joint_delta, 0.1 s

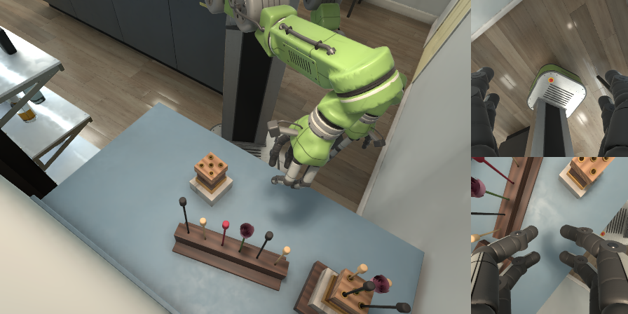R joints -27 67 25 13 111 141 -38, 646 30 1102, 2 -24 -97, -99 -11 0, 25, tips 18 -21 147, 18 21 147, -18 20 146, -18 -21 147. L joints 15 -31 70 73 120 148 -138, 415 285 906, 0 0 -100, 44 -90 0, 126, tips 18 74 147, 18 -74 147, -18 -74 147, -18 74 147. Torso joints 741. Base. Camera 944 -91 1580, -56 3 -83, -5 100 7

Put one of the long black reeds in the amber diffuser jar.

R478564399513476449472501t500500500i500500500m500500500r500500499 L500500501499500501499500 B500500500
